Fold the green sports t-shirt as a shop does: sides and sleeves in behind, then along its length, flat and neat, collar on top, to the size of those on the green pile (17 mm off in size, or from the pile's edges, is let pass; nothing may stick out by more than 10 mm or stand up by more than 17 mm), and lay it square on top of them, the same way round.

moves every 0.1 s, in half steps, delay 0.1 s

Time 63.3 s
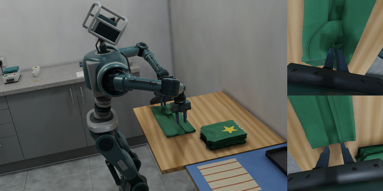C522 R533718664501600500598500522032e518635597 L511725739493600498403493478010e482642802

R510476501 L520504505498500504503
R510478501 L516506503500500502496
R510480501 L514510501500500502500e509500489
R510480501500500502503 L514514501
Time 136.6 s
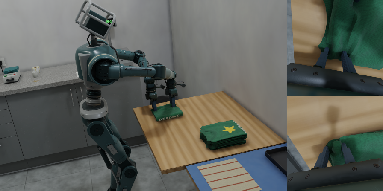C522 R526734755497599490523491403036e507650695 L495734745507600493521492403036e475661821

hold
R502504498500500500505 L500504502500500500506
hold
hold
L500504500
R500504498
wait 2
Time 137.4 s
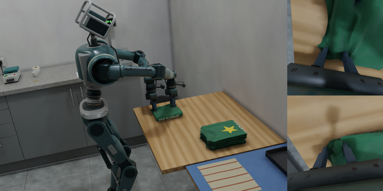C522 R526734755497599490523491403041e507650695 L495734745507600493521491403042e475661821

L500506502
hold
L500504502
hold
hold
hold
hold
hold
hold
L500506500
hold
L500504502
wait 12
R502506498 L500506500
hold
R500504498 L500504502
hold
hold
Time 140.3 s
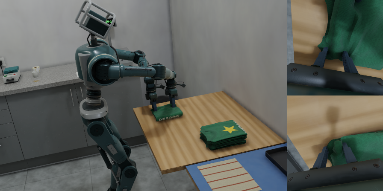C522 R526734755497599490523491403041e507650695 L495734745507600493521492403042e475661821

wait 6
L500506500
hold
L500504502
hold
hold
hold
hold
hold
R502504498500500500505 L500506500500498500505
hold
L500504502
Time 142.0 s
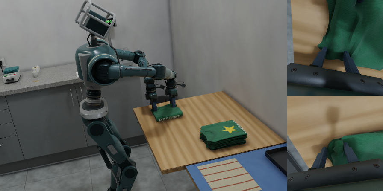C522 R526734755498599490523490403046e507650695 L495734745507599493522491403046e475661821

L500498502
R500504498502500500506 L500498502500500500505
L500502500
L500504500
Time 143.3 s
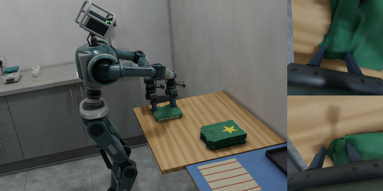C522 R526734755497599490522491403061e507650695 L495734745507599493522492403060e475661821

L500504500
hold
R500504500500500500505 L500504500500500500505
hold
R502504498
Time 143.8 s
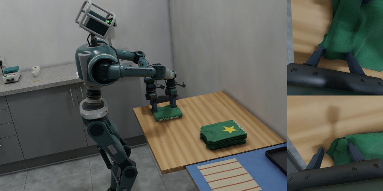C522 R526735755497599490522491403067e507650695 L495734745507600493522492403065e475661821

hold
hold
R500506498
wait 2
R502500498 L502500500
R502492498 L502494500
R500484498 L500486500
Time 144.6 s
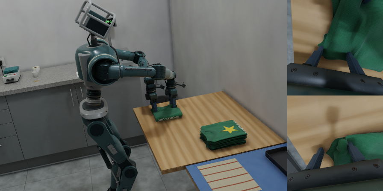C522 R526734755498599490522491403067e507650695 L495734745507600493522492403066e475661821

R500476500 L500478500
R500470500 L500476500
R500470500500498502500 L500474500498502498500
R502474500 L500476500
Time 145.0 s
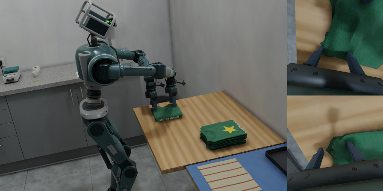C522 R526730755497599490522491403067e508647694 L495730745506600493522492403066e475659821

R502478500 L500480500500500500497
R500484494502504500500 L500486502
R501488486502506500500 L502488502498502500491
R505488474504510500500 L502488504498504500500
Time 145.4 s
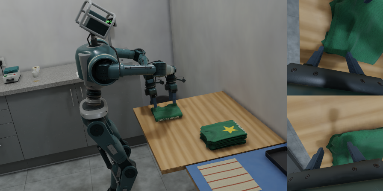C522 R526725754497600491522492403067e508644692 L495726746507599492521491403063e475657823

R506490466504514500504 L502488506498504500490
R510490455506520500500 L502490508
R509490447506522502504 L503490510498504500488
R509492443506524502500 L503492510496504500500
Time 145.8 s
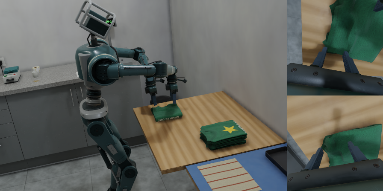C522 R528722747496600494511495401071e509642682 L496723747507599491519490402045e475656825

R509494443506528502500 L505494512496504500489
R509492443504530502500 L505494512498506500500
R507492446504530502505 L507494510498506500494
R505496452504530502500 L506496508498504500500
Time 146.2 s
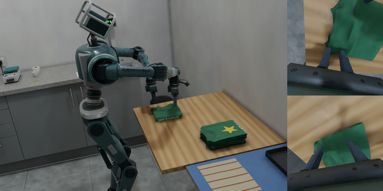C522 R530721734494600500491499400073e508641668 L497721749506599488515487402025e473655828

R506498460504530502500 L508498508498504500500
R502498472502528502500 L510500505498506500500
R499498480500528502504 L512500505500506500495
R495500490498528502500 L516500507500506498500
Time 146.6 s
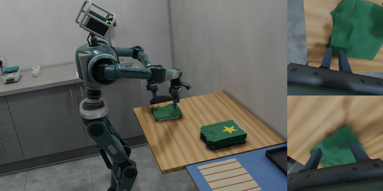C522 R531720726494600504469502405078e506640659 L498721751506599486511486402020e473655830

R494500496498528500500 L518500507498506498500
R490500499498530500500e500494498 L521502509498508500500
R486500497498532500505e498494492 L525504509500508500496
R484502497498534500500e498496492 L526502509500508500500
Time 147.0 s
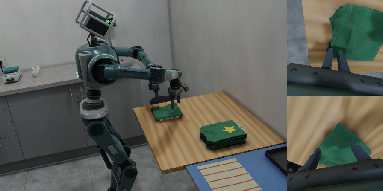C522 R529719724494600504449501414082e505640657 L502721752506599485506485401015e472654830

R484502497498536500500e498496492 L528502506500510500500e504492498
R484502497500536500500 L530504508498510500500e504494496
R482502497500536500504 L530504508498508500500
R480504497498536500500 L528504508500508498500
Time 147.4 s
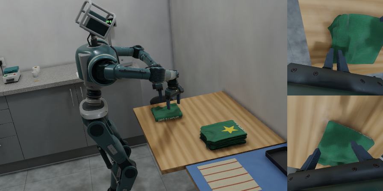C522 R526720723495600505428500431087e505639655 L509722754505599484499484401011e473653830

R480502497498536500500 L528504508500508498497
R480502497500534500500 L528504508500508500500
R480504499500532500503 L526506507500508500500
R482504499500528498500 L524506507498508498500
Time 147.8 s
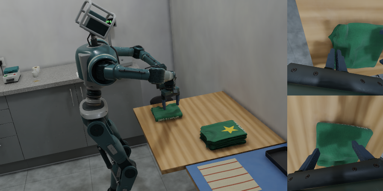C522 R521720723497600505412500453091e504639653 L515722756504599484493484402005e474654828

R484504499500526498500 L522504507498506500500
R486504499500522500500 L520504507500504500500
R488504499500518502500 L516506503500504500500
R490504499500512500500 L512506501
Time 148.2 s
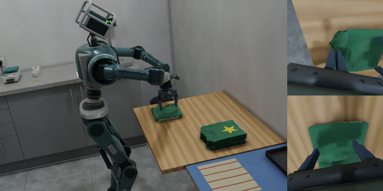C522 R518721723499600505404500471094e503640651 L520724757503598483488483402005e474654827

R494504500500506500500 L508506502500502498500
R496506500500504500500 L504508502
R496508502 L502512502
R496512504 L502516502
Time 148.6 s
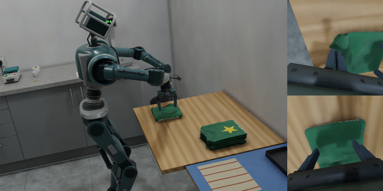C522 R516722722499600506402500478094e503641651 L522725758504598483487483402005e474655826

R498514504 L502518500
R500514502e502500506 L500518500
R498512502 L500516500
R498508504 L502514500
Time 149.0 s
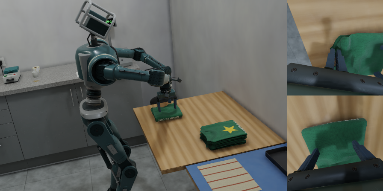C522 R516725723499600505402500478094e503642652 L522729758504598483487483402005e474657825

R498508502 L500510500
L500504500
hold
hold
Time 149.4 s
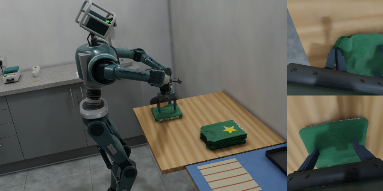C522 R515727724499600505402500478094e504642653 L522731758504598483487483402005e474658825

hold
L498500502502498502503
R500502500 L496500506504496502510
R500504500498500500500 L497500510506492504500
R500506500 L497500514508490504508
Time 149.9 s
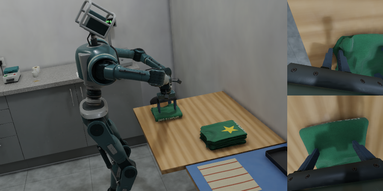C522 R515727724499600505402500478094e504642653 L522731759503599485489485402015e474658825

R500506500 L495500514510490503500
R498506500498500500500 L493500514510488503505
R498508502 L495498510510488503500
R500508502496500498500 L497500510508490504500
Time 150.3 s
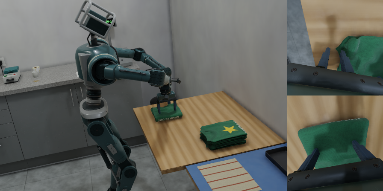C522 R515728724499600504402500478094e504643654 L521731762501600492498492400028e475657824

R500508500 L500502506506492502500
R498508502498500500500 L500504504506494502500e506494494
R498508502498500500500 L500508502504494502500
R498508502 L500510504504494502500
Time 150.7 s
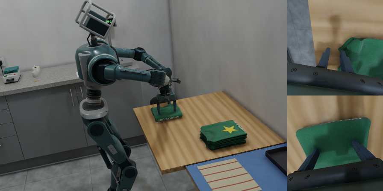C522 R515730724499600502402500478094e504644656 L521732763500600497504497400028e476656823

R500506502498500500500 L500512504504496500500
R500506500 L500512500504496500500
R500504500498500500500 L500510500
hold
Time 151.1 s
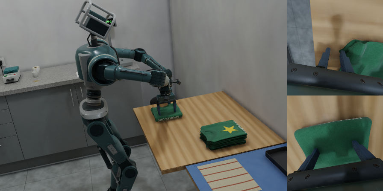C522 R515731724500600500402500478094e505645657 L521734763500600500508500400028e476657821

R500502500 L500504502500498500500
hold
L500500500
hold
hold
